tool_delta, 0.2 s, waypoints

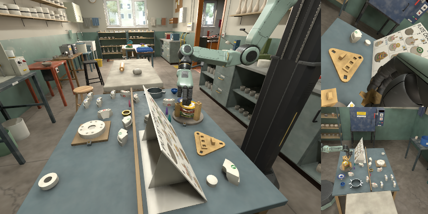R 136 349 703, -1 100 0, -12 0 -99, 21, tips 20 36 148, 31 76 150, 8 76 149, -14 51 67. Base. Camera 501, 0 48 88, 100 1 0

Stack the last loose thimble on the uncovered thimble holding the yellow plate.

R470460500500501476485t501516495i499493498m500492497r500499500
